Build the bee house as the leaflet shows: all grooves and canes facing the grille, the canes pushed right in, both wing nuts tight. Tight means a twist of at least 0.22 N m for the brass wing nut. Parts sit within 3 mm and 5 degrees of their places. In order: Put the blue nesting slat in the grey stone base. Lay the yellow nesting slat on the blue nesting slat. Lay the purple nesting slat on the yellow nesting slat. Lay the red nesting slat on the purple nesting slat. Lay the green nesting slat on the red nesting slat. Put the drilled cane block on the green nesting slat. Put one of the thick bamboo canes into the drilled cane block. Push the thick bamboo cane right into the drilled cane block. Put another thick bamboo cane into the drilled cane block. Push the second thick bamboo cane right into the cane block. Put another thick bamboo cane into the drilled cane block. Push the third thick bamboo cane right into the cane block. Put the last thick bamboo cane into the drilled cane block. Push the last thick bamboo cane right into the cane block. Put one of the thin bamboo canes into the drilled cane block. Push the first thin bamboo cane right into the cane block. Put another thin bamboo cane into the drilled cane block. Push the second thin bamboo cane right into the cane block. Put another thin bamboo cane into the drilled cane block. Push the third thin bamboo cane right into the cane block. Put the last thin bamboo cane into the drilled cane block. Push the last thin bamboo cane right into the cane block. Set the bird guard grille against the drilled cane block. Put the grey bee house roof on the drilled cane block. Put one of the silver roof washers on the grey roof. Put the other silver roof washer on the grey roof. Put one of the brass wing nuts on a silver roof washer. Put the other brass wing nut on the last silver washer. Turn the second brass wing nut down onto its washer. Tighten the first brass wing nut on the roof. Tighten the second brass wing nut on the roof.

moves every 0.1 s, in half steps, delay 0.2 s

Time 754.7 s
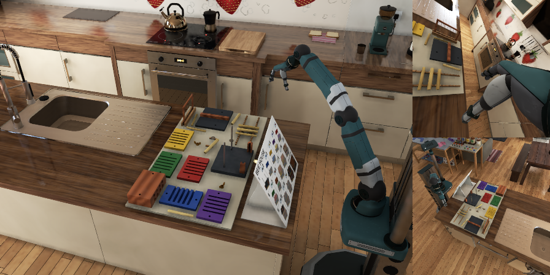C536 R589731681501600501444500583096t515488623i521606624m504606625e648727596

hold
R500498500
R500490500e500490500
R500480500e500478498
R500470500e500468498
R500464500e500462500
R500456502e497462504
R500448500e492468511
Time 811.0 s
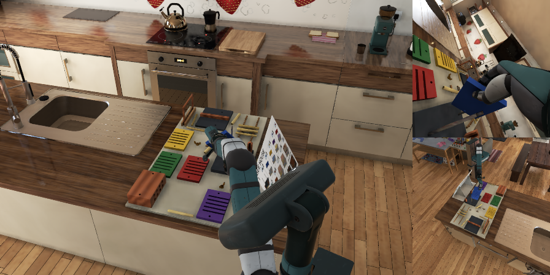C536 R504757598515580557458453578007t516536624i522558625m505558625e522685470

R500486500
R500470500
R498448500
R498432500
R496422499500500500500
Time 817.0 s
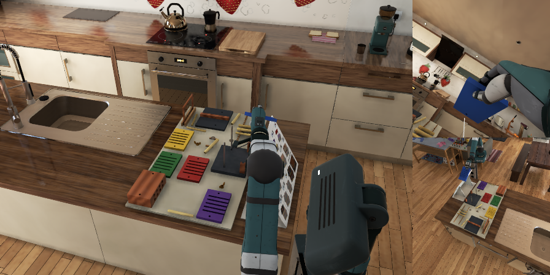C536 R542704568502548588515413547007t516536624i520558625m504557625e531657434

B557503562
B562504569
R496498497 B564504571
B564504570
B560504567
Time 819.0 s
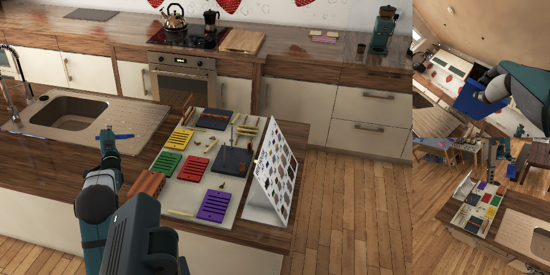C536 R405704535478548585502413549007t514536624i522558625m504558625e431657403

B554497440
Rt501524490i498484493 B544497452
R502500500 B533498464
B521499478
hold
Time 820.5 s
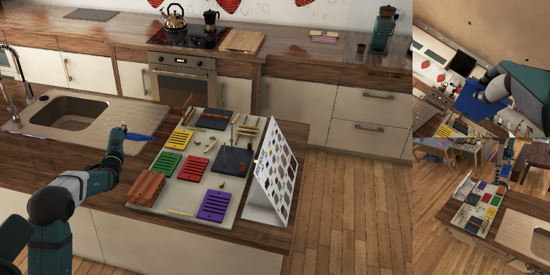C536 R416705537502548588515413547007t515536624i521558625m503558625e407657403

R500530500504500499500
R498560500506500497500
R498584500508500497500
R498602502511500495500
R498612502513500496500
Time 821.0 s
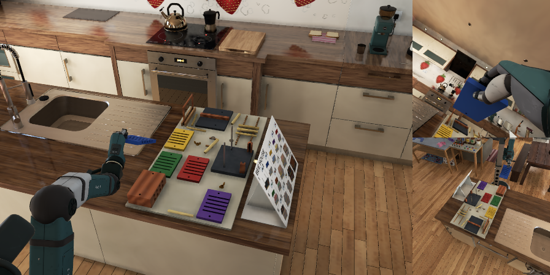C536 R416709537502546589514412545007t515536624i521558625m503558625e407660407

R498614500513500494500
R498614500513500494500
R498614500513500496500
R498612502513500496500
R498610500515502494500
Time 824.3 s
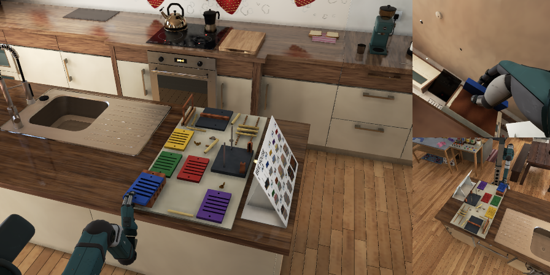C536 R415786537511500599498400500027t515526624i521567625m504567625e410735445

R498500473t501482500i500518500m500516500
R497500461t500479500i500521500m500517501
R496498455498500500500m500516500
R497494463494500501500t500493500m500509500
R499490476487498504500
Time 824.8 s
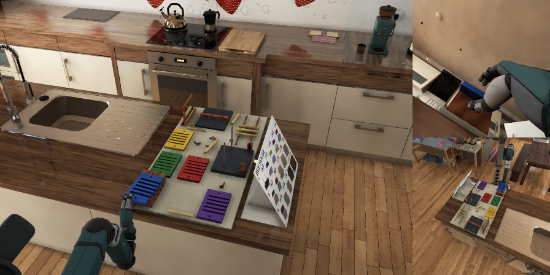C536 R415786531511500599498400500062t515508624i521586626m504583626e410732445

R504484486479498507500
R505478491473498508500
R507470491464498511500
R507464491456498514500
R509462493451498516500
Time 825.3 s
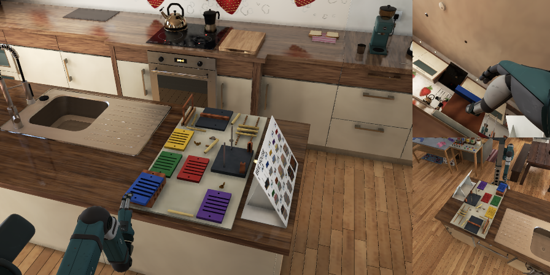C536 R415784526509515598502401515071t515504624i521590625m504590625e411718444

R510464499449500515500
R511468510449500515500
R512472518449502517500
R514476530449504517500
R517480541449504515500
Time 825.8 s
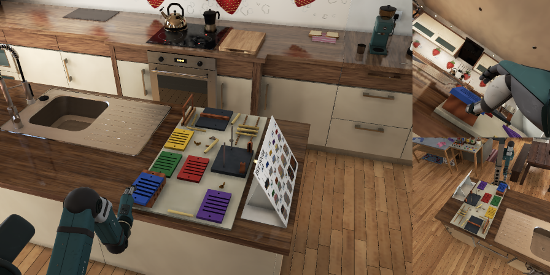C536 R417776525502560580517421559071t515504624i521590625m504590625e411688433

R517486553449504515500
R518490561449506517500
R519492569449506517500
R518494573451506516500
R517498569456506514500
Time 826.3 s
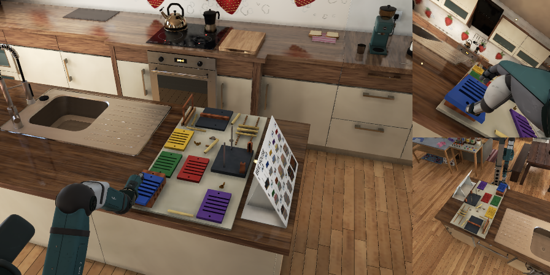C536 R421773536494587549528455584071t515504624i521590625m504590625e411676425

R516500561460506513500
R512500544471506508500
R509498525483504504500
R505498511494502501500
hold
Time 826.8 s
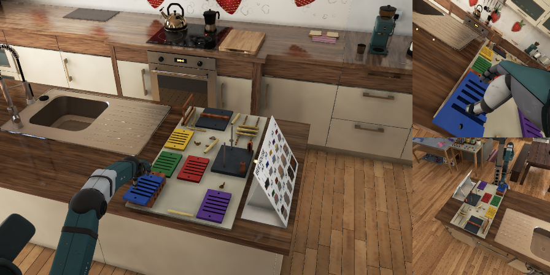C536 R424773551484598513537493593071t515504624i521590625m504590625e413691435

R502500500500500500500
hold
R500500500
hold
R500510500
R500522500
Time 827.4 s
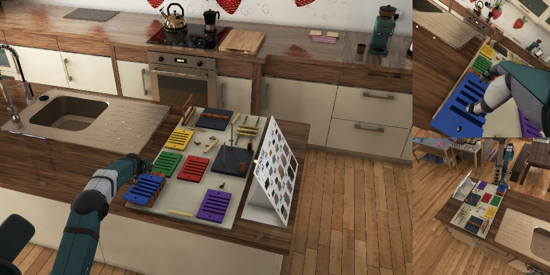C536 R425772553483598510538497593071t515504624i521590625m504590625e414694436

R500532500
R500538498
R500534498
R500524500
R500512500
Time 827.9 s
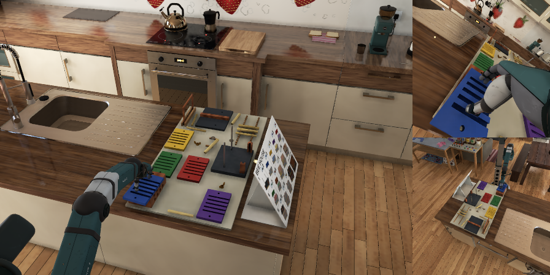C536 R425779553483598510538497593071t515504624i521590625m504590625e414697438

hold
hold
hold
Rt500512500i500488500m500488500
R500502500
Rt500508500i500494500m500500499
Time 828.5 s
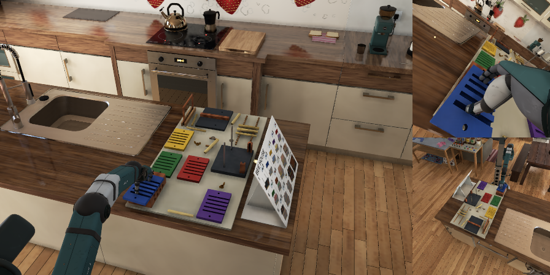C536 R425782553483598510538497593071t515504624i521590625m504590625e414698438

R500506500t500507500i500499500m500498499
Rt500508500i500499500
R502506500t500509500i500498500m500496500
Rt500510500i500498500
Rt500511499i500498500m500495500
Rt500512499i500497500
Rt500513499
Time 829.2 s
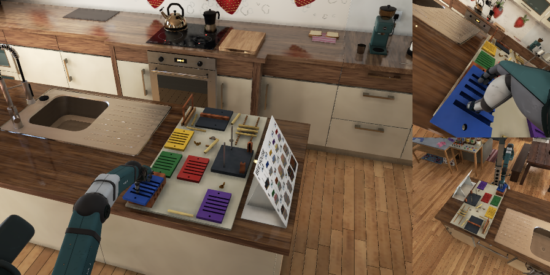C536 R425781552483598510538497593057t516510625i521578625m504586625e414698438

Rt500514498i500497499m500493499
Rt500515498
Rt500516498i500498499
hold
Rt500517498i500498500m500490499
R500498502
R500494502t500519498i500498500
R500488502
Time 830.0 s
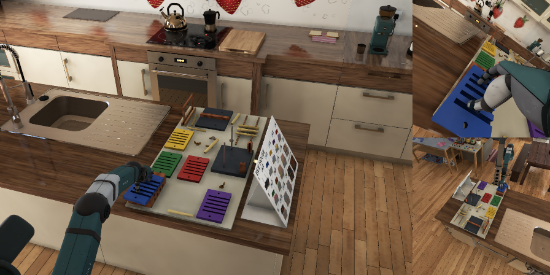C536 R425781552484598511538496593053t516512624i521573624m504588625e414698438

R500482500
R500482498
hold
hold
hold
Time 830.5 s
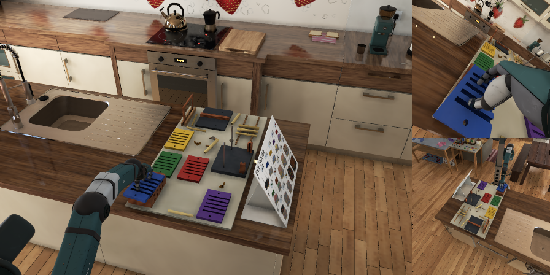C536 R425779553483598510538497593050t517516625i521571624m504591626e414697438

R496488499500498500500
R488474498
R478450495502498500500
R471430494502496500500
R463414493500496500500
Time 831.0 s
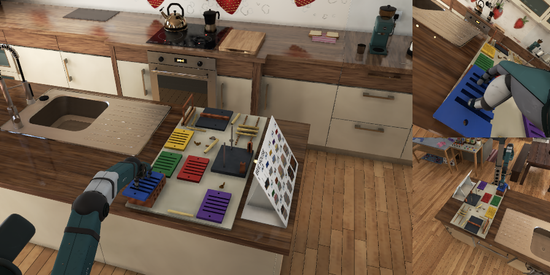C536 R424777553484598510537497593050t517516625i521571624m504591626e413695437

R459408492500496502500
R457404492500496502500
R457402492500496502500
R457402492502496502500
R457402492502494500500
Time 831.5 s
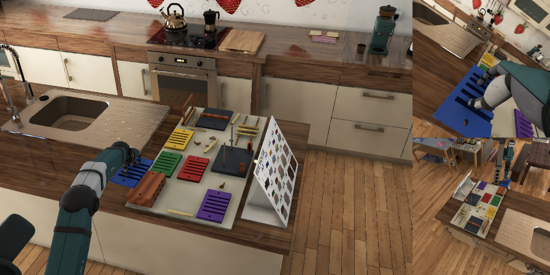C536 R415756551482598511534496594050t517516625i521571624m504591626e409684431

R454402494500494500500
R456404494500496502500
R460410495500496502500
R465422493500496502500
R475446495
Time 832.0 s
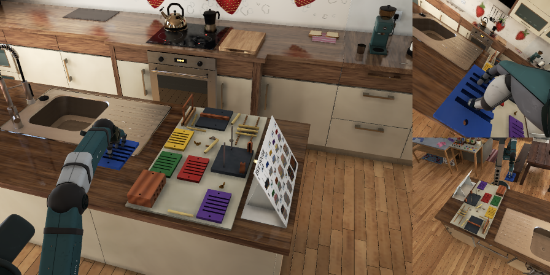C536 R403728549481598511530496595050t517516625i521571624m504591626e405677426

R482466498
R490484499
R496494499
hold
hold
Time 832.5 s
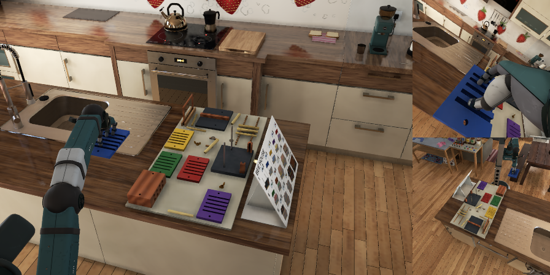C536 R397715548479597510528496596050t517516625i521571624m504591626e403676426

B499500501
B494500506
B483500516
B471499524
R506498499502500500500 B459499530
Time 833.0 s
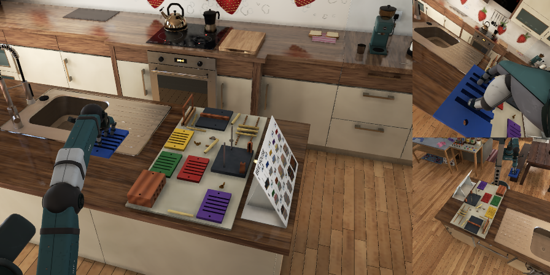C536 R396715548479597510528496596050t517516625i521571624m504591626e403676426

B450499537
B443499546
R500500500 B438498552
R498500500 B436498557
B436498558
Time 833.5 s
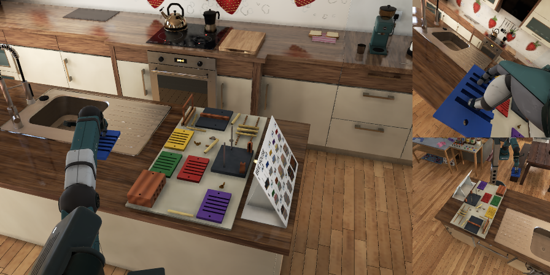C536 R390714544478597507512495599050t517516625i521571624m504591626e416676424

B437498557
B442498554
B450499548
B459499539
B469500531
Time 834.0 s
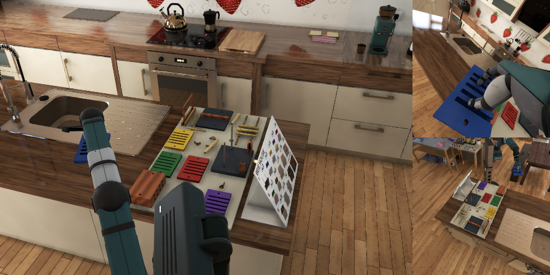C536 R385714537477597502490495599050t517516625i521571624m504591626e436676426

R500500500 B481500519
B492501507
R498500500 B493501496
B485501484
B474501471
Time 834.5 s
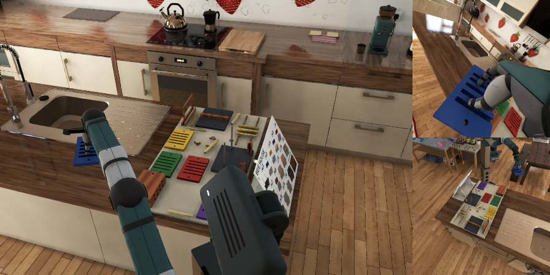C536 R384715535476597500481495598050t517516625i521571624m504591626e445676428

R512498504 B464502458
R504498501 B456503447
B448503439
R504498501 B443504433
B438505427
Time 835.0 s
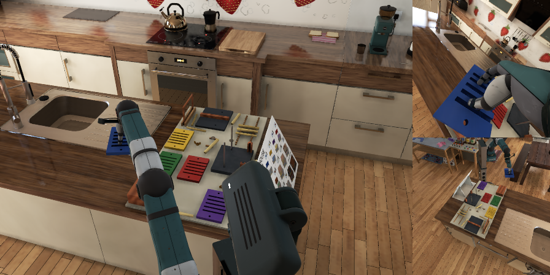C536 R419715553477597503494495600050t517516625i521571624m504591626e466676439

B436505424
B435505426
B437505426
B439504429
B444504435
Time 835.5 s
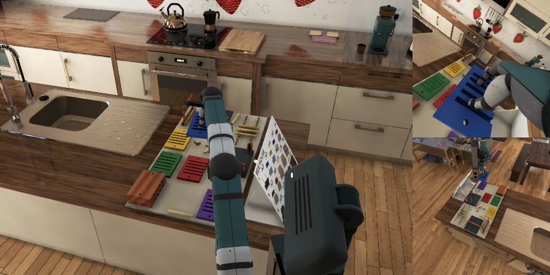C536 R501715575479597509521495598050t517516625i521571624m504591626e514676453

B450503442
B459503452
B468502463
R496498499 B478501475
R494500499 B488501488
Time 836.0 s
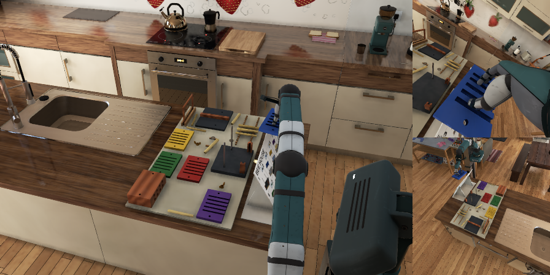C536 R574715576481597514544495590050t517516625i521571624m504591626e559676454

R494500499 B498501492
B507501484
B516500468
R502500500 B524500451
R502500500 B530499438
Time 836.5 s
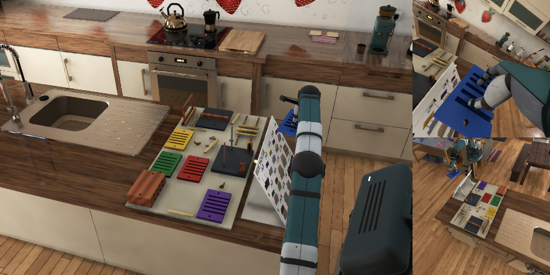C536 R589715574482597515549495587050t517516625i521571624m504591626e567676453

R500498500 B535498428
B538498423
R500500500 B538498423
B538497423
B535497428
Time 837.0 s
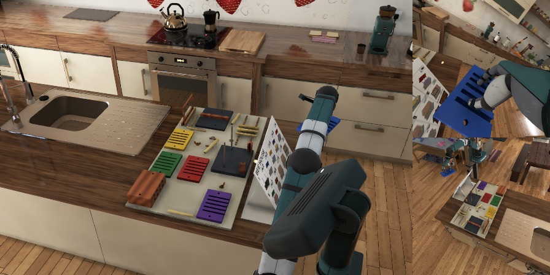C536 R610714571485597518564495577050t517516625i521571624m504591626e566676457

B531498438
B525498451
R500498500 B517499465
B509499482
R500498498
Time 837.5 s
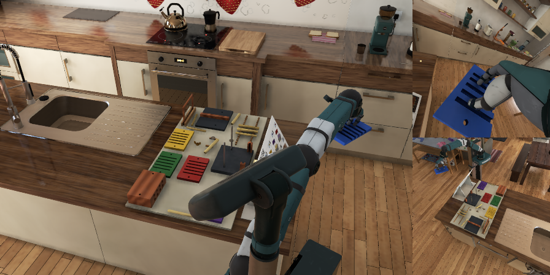C536 R637715561491597521582495558050t517516625i521571624m504591626e566676461

R498498500
hold
R500500500
hold
hold
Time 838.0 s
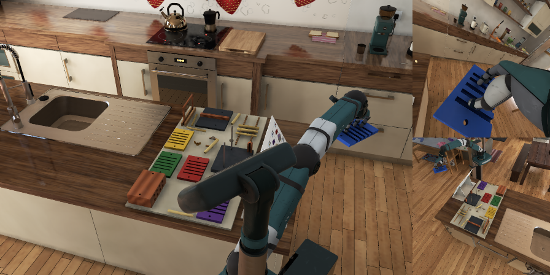C536 R641714559491597522583495555050t517516625i521571624m504591626e566676462

R498498500 B500500500
R487498504500498500500
R472500512500496500500
R446500523500492500500
R425498532500488500500
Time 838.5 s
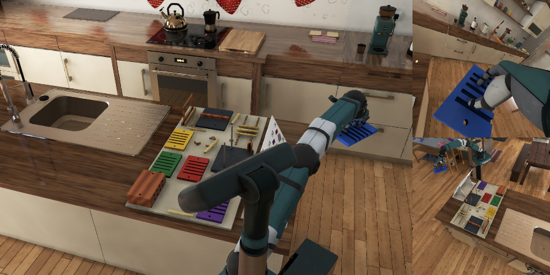C536 R640715560491597522583495556050t517516625i521571624m504591626e566676462

R408498538500484500500
R399500543500484500500
R395498546500482500500
R395498546500482500500
R395498546500482500500
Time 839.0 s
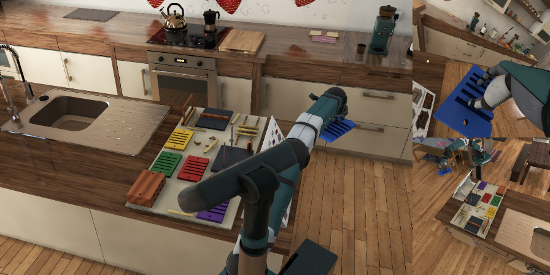C536 R620715568489597521576495565050t517516625i521571624m504591626e557670462

R393500546500482502500
R393500546500482502500
R395498546500482500500
R395498544500482500500
R393500544500482502500
